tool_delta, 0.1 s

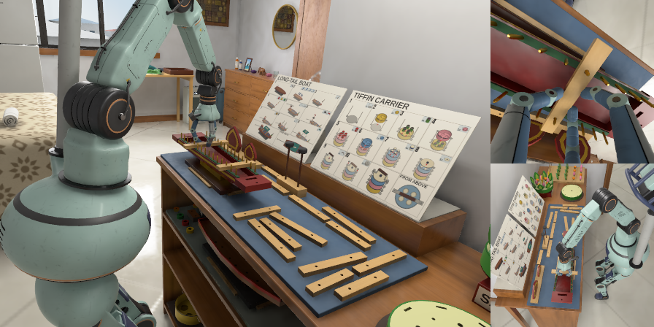R -125 385 1270, -2 100 5, -50 -5 87, 30, tips 0 -24 145, 19 12 146, -19 12 146. Base. Camera 501, 2 34 94, 100 -7 0

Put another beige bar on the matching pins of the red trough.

R500500500500500500501t500499501i501500500m499500500
